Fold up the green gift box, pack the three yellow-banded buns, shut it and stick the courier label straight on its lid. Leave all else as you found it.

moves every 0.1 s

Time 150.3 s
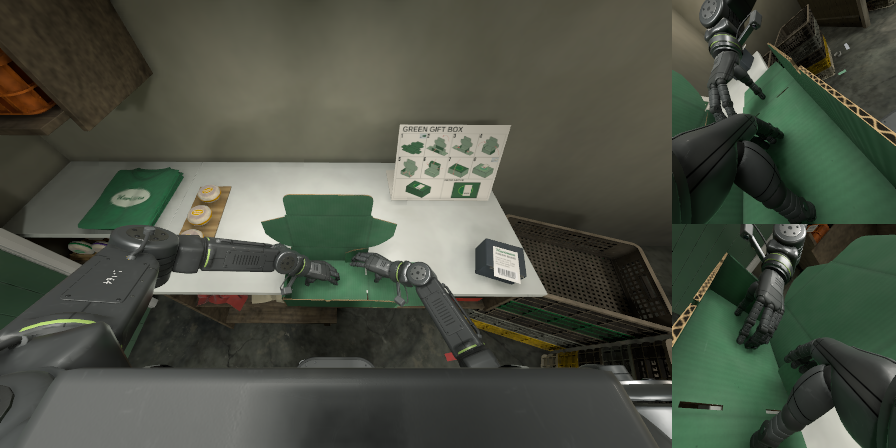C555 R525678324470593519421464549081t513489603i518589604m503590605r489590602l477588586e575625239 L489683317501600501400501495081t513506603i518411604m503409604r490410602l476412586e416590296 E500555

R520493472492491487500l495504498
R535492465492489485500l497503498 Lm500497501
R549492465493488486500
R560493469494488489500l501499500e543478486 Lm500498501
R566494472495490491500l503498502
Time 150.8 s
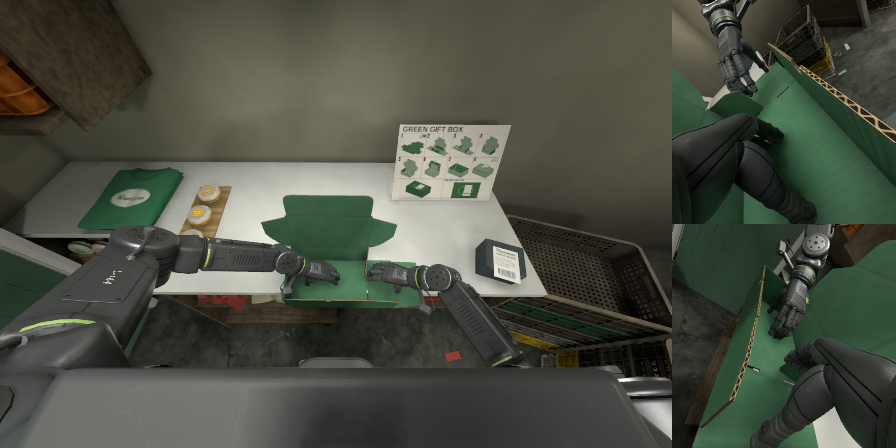C555 R539675312484598508411482541081t513489603i518589604m503590605r489590602l473591584e588619233 L489683317501600501400501495081t514506603i518411604m503409605r490410602l476412586e416590296 E500555

R566495470496492492500l503497502
R560496461496495491500l502497502 Lm500498502
R546497449496497491500l501499501 Lt499500500
R533498438496498491500 Lm500499502
R520498430496499492500e520467448
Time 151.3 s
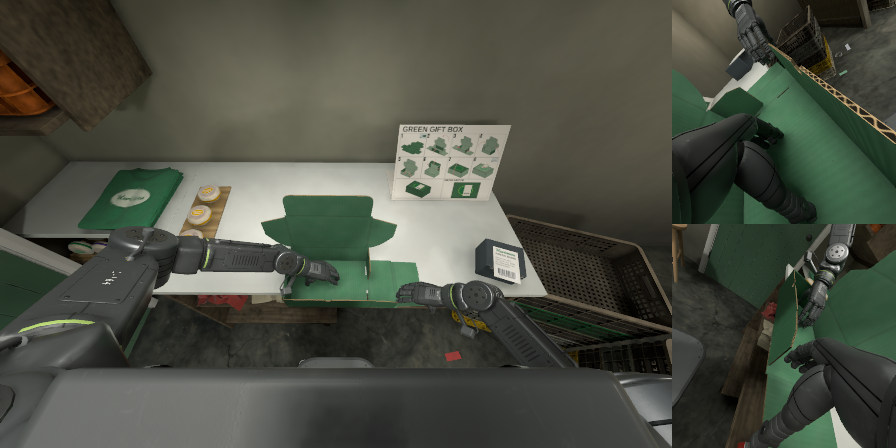C555 R561674293496600502407495535081t513489603i518589604m503590605r489590602l476588586e602608221 L489683317502600501400502495081t514507603i518411604m503409605r490410602l476412586e415590296 E500555

R502499435497499494500
R476501450
R462501469
R467501485 Lm501499501
hold
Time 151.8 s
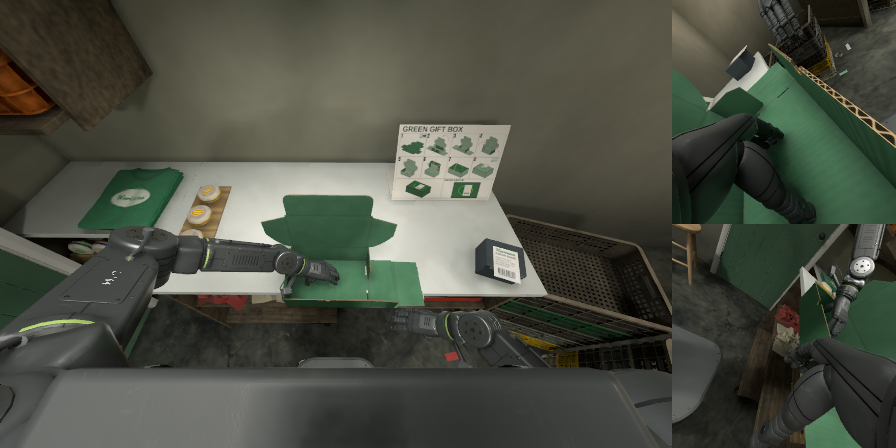C555 R553674277500600500406500535081t513489603i518589604m503590605r489590602l476588586e602603208 L489683318502600501400502494081t513507603i518411604m503409605r490410602l476412586e415590296 E500555

Lm501500501
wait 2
R500500500
Lm501500501
hold
R500501501
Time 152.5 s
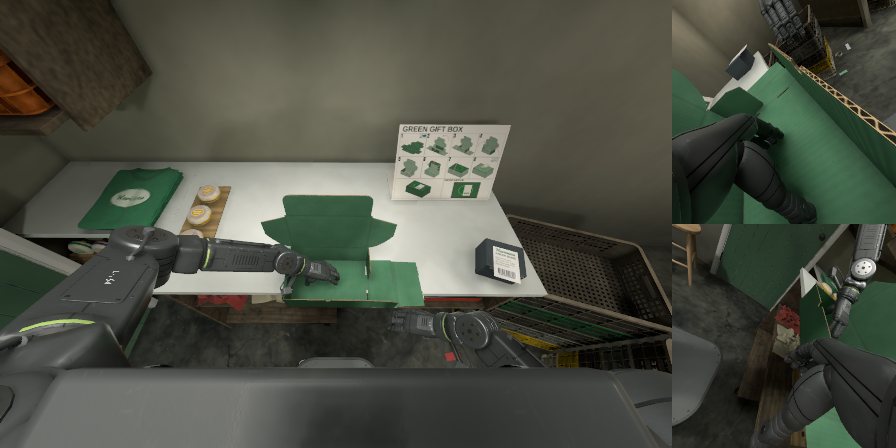C555 R552674277500600500406500535081t513489603i518589604m503590605r489590602l476588586e601604208 L489683318502600501400502494081t513507603i518411604m503410605r490410602l476412586e415590296 E500555

Lm501501502
hold
R500500501
hold
hold
Lt499499500
hold
hold
Lm501502502
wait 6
Lm502503502
hold
Lt498499500
Lm501503503
hold
hold
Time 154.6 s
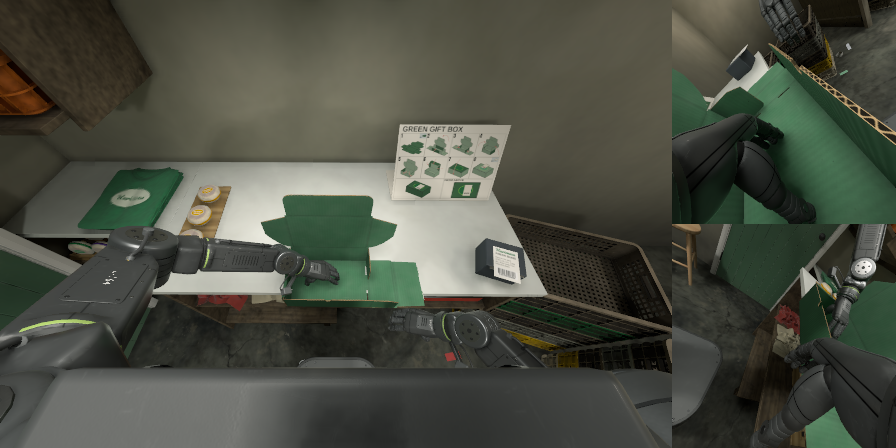C555 R552674277500600500406500535081t513489603i518589604m503590605r489590602l476588586e601604208 L489683318502600501400502494081t513507603i518411604m503410605r490410602l476412586e415590296 E500555

R500500504
R500500523500498500500
R498500544500496500500 Lm501504502
R491500560500496500500e487528552
R481500564500496500500e478531556
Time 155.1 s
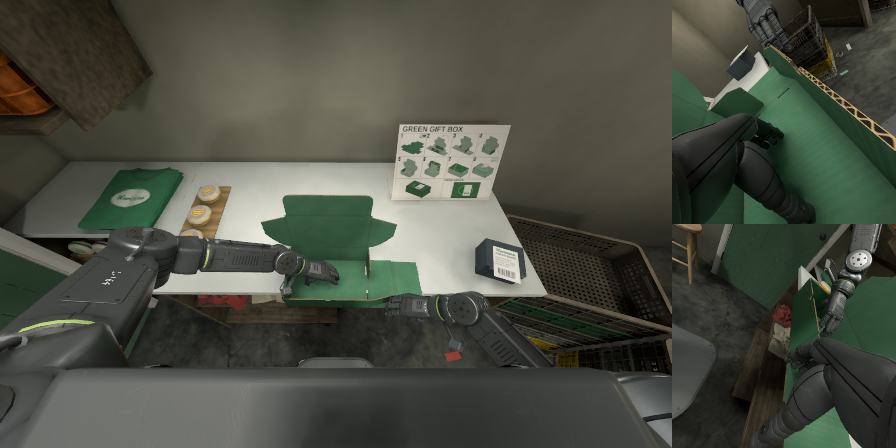C555 R550674290500600500405500531081t513489603i518589604m503590605r489590602l477588586e600609217 L489683318502600501400503494081t512507603i518411604m503410606r490410602l476412586e415590296 E500555

R465499558 Lt500499500
R452499545500500500500 Lm502504501
R443498522500507500500
R441499500501514500500
R447499479501519500500
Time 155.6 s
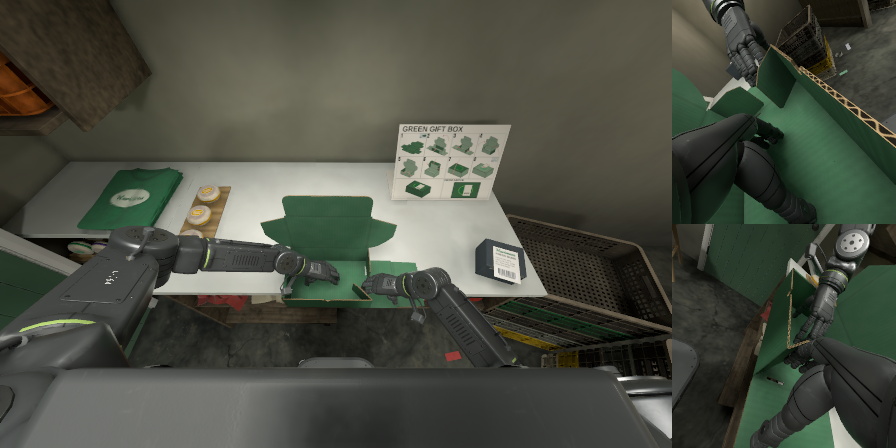C555 R534675302500600499406500535081t513489603i517586605m503590605r489590602l477588586e587620230 L489683317502600501400502494081t513508603i518411604m504410605r490410602l476412586e415590295 E500555

R457499468501521500500i501503499 Lm500503502
R472498472501517500500i501503499
R485499483 Lm500504503
R494500491
R497500495500501500500i503501499
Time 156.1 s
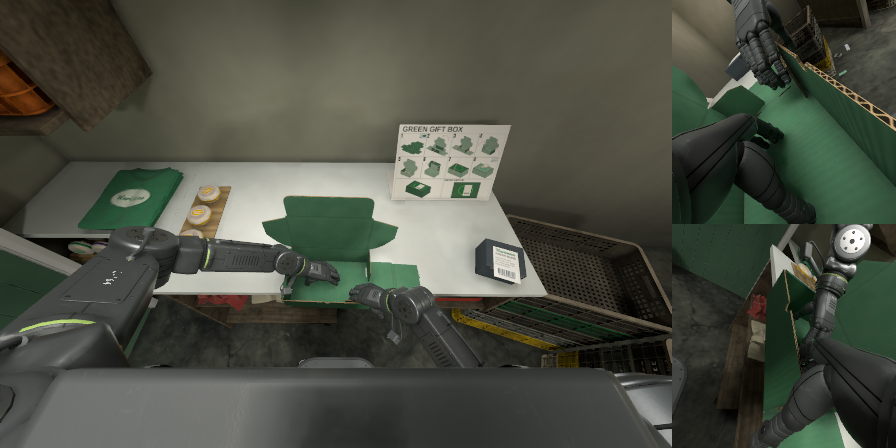C555 R523674295500600500416500554081t513489603i515590603m503590605r489590602l477588586e577622219 L489683317502600501400502495081t513507603i518411604m505410605r490410602l476412586e415590296 E500555

Ri503500500 Lm498504503
Ri504499500
R500501497i504496501
R500500500500500500500i504495502 L500500500500500500500m497504502
Ri504492503 Lt500499500m497505502
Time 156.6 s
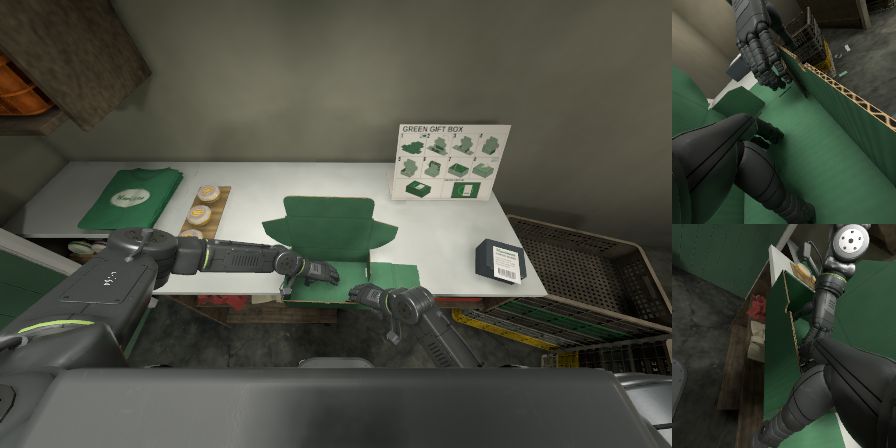C555 R522674295499600500416500555081t513489603i518587604m503590605r489590602l477588586e577622219 L489683317503600501400503495081t513507603i518411604m505410606r490410602l476412586e415590295 E500555

Ri503491503
Lm497504501
Lm497503501
Ri501495501 Lt500503501
Ri500495501 Lt500504501
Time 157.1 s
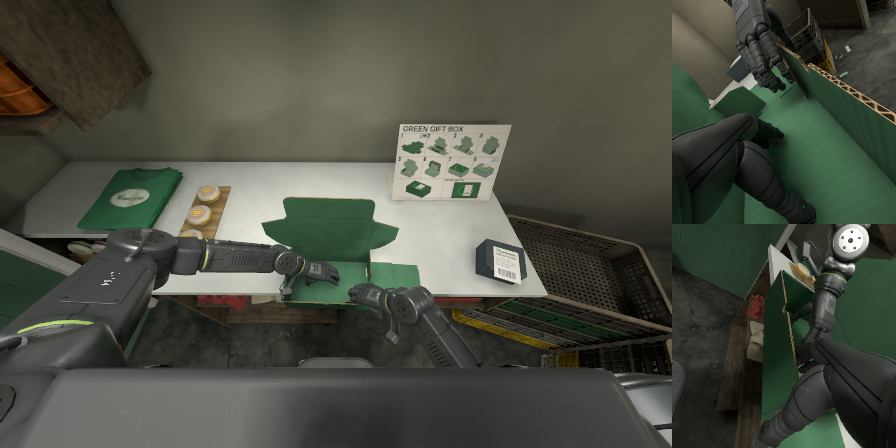C555 R522674295500600500416500555081t513489603i519582606m503590605r489590602l477588586e577622219 L489683317503600501400503495081t513507603i518411604m503411606r490410602l476412586e415590294 E500555

Lm498502500
Ri500495501 Lm499502500
hold
Lt500501500m499502500
Ri500496501
Lm499501500
Ri500496501 Lm499501500
hold
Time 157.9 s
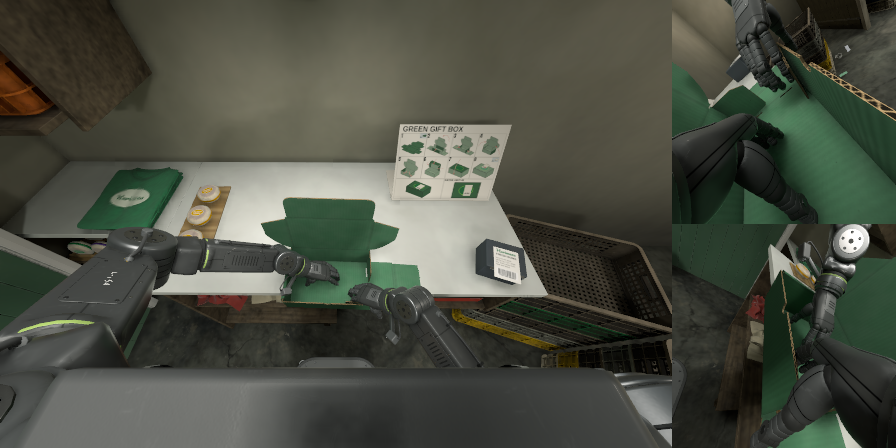C555 R522674295500600500416500554081t513489603i517579607m503590605r489590602l477588586e577622219 L489683317503600501400503495081t513511603i518411604m503411605r490410602l476412586e415590295 E500555

Ri500497500 Lm500501500
Ri500498500
Lm500501500
hold
Lm500499500
Ri501500500
